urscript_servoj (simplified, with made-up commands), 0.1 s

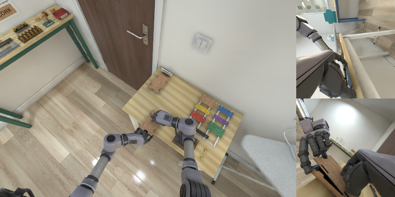R joints 15 -7 47 -111 73 66, 441 58 35, 4 56 -83, 7 83 56, 0, tips 21 44 80, 20 47 124, 5 43 75, -11 40 66, -27 38 60. L joints -19 2 79 -90 52 1, 363 82 12, 82 -26 -51, 24 97 -11, 52, tips 14 -2 125, 25 -92 126, 5 -45 63, -12 -43 55, -28 -40 51. Torso joints 635. Base. Head 18 65. Camera 218 19 846, 40 13 -91, 31 -95 0
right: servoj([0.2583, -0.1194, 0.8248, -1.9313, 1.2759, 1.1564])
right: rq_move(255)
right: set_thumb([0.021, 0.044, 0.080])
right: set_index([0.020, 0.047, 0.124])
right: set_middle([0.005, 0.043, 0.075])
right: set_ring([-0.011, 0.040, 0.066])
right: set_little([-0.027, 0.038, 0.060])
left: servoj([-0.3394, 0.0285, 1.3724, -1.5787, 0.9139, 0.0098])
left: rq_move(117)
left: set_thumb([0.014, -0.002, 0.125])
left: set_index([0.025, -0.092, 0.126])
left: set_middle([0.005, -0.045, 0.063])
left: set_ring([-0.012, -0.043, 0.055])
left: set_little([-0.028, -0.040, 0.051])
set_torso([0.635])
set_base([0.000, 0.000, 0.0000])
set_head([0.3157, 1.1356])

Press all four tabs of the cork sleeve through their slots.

right: servoj([0.2587, -0.1197, 0.8238, -1.9312, 1.2752, 1.1556])
right: set_thumb([0.021, 0.044, 0.081])
right: set_index([0.021, 0.048, 0.125])
right: set_middle([0.005, 0.044, 0.075])
left: servoj([-0.3442, 0.0078, 1.2968, -1.4099, 0.9352, -0.2572])
left: rq_move(156)
left: set_thumb([0.014, -0.012, 0.125])
left: set_index([0.025, -0.082, 0.127])
left: set_ring([-0.012, -0.044, 0.055])
left: set_little([-0.027, -0.040, 0.051])
set_base([0.000, 0.000, 0.0001])
set_head([0.3144, 1.1355])
